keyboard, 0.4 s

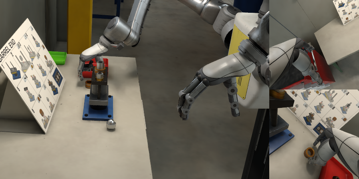R -128 705 1512, 0 100 1, -97 0 -23, 31, tips 13 18 134, 16 83 135, 7 47 80, -11 44 71. L 203 431 796, 0 100 0, 99 0 13, 104, tips 9 10 133, 25 -112 135, 7 -113 135, -11 -113 131. Base. Camera 750, 4 44 90, 100 -8 0

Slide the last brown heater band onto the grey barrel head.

R> f20 s1 x7 thumb 1 5 0 index 0 -5 0
